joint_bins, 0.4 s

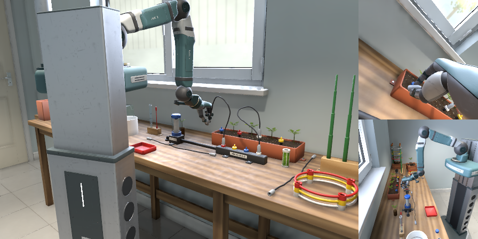R joints 27 63 120 -58 0, 522 -221 140, 28 -14 -95, 84 -44 31, 1, tips 15 35 124, 16 58 125, 6 45 63. Torso joints 793. Base. Camera -791 -603 459, 90 37 -22, 37 -93 -2

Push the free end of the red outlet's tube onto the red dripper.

145 121 97 173 62 1 128 128 128 128 128 128 128 128 128 128 128 128 128
